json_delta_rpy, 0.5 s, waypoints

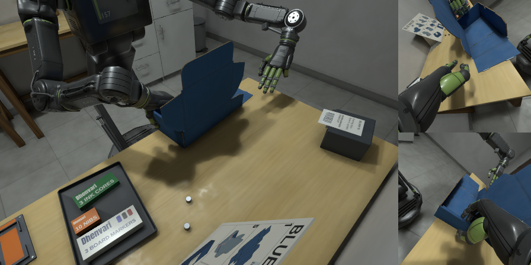R 483 -124 865, -1 3 -100, -4 100 3, 29, tips 15 25 124, 21 71 126, 4 67 121, -12 69 122, -28 72 109. L 570 339 830, 1 0 -100, -23 97 -1, 47, tips 51 -87 76, 27 -145 95, 4 -153 102, -17 -145 97, -18 -39 55. Base. Camera 965 -392 1327, -55 47 -70, 68 73 -5

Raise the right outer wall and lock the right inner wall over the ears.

{"right": {"position": {"x": -0.9, "y": -2.0, "z": -5.7}, "rotation": {"roll": -0.7, "pitch": 0.7, "yaw": 0.0}, "grip": 0.47, "thumb": {"thumb_x": 0.0, "thumb_y": -4.0, "thumb_z": 0.0}, "index": {"index_x": -1.0, "index_y": 1.0, "index_z": -1.0}, "middle": {"middle_x": -1.0, "middle_y": 24.4, "middle_z": 8.0}, "ring": {"ring_x": 0.0, "ring_y": 4.0, "ring_z": 0.0}, "little": {"little_x": 0.0, "little_y": 3.0, "little_z": 0.0}}, "left": {"position": {"x": 1.6, "y": -0.8, "z": -0.9}, "rotation": {"roll": 0.0, "pitch": 0.1, "yaw": 0.0}, "thumb": {"thumb_x": 0.0, "thumb_y": 0.1, "thumb_z": 0.0}, "index": {"index_x": 0.0, "index_y": -0.3, "index_z": -0.4}, "middle": {"middle_x": 0.0, "middle_y": 0.1, "middle_z": 0.5}, "ring": {"ring_x": 0.1, "ring_y": 0.0, "ring_z": 0.0}, "little": {"little_x": -0.1, "little_y": 0.0, "little_z": 0.0}}}
